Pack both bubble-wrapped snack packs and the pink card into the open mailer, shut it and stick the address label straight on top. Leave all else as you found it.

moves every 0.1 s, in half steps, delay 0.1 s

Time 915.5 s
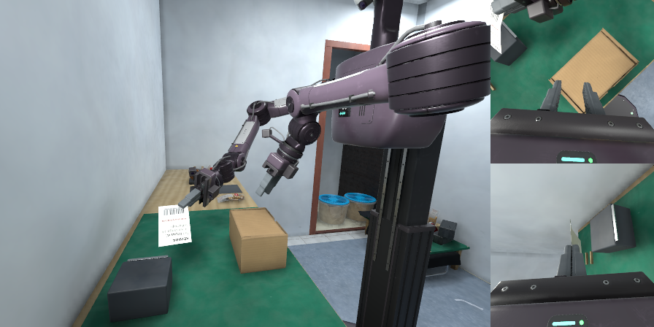C511 R460561394455528415486591538000e518492504 L514554406457588519560512579035e557486321

R594488558482490496500 L501504506484526484500e468458530
R591488561483494494500 L501504506484528484500e469458537
R589488563485498494500e552510571 L503506504484528484500e473458537
R587492565485502494500e558516568 L502508504486528484500e473458539
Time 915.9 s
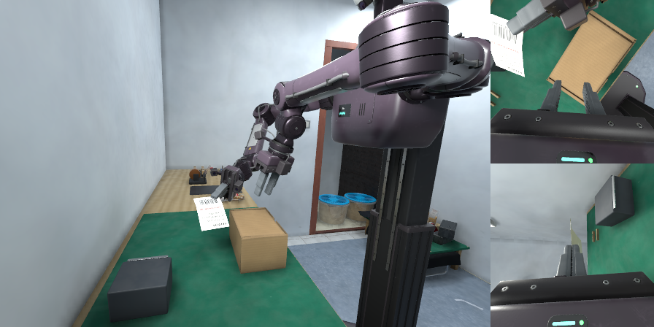C511 R478559406462520410486595527000e526493521 L514555408471594515574512566035e550478328

R584498569483504494500 L500508504486528484500e475464541
R583508566483508494500 L500510502486528484500e477472543
R581518564483512494500e556528537 L502516500488528484500e481476542
R579526562483516492500 L504518498488528484500e481478544
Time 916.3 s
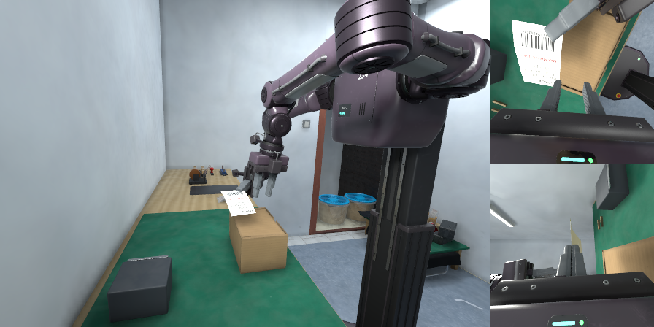C511 R496558421461511409492598515000e539495535 L514557409486599509588509546035e544470336

R572530557483520492500 L504516497488526486500e483482542
R552534539487516494500 L505514495491520491500e488488533
R528532520490512497500 L504508497495514493500e493488521
R511516505 L500504496
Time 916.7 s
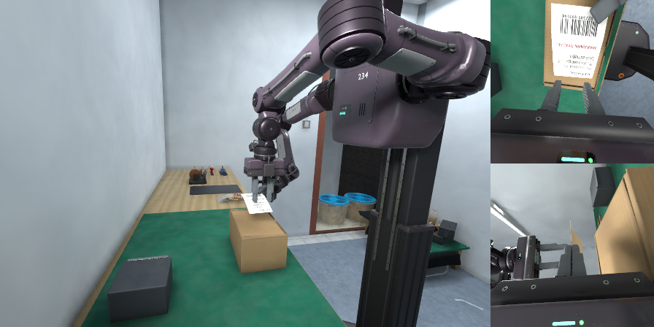C511 R513565436449502414499600503000e548503538 L514562409499600501597501525035e541466345

R504504498498502500500 L502502496500502500500
R502500498
hold
L502498500
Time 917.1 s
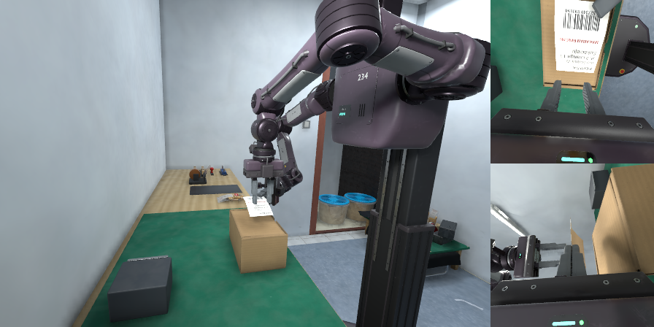C511 R514568436446500416500600500000e549506537 L514562409500600500598500522035e541465346

hold
R502500496
hold
hold
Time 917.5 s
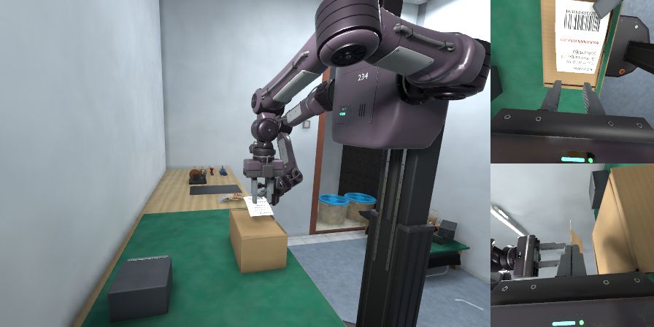C511 R514568436446500416500600500000e549507537 L514562409500600500598500522035e541465346

hold
R502508498
R500518498 L504502500
R500526498 L501524506
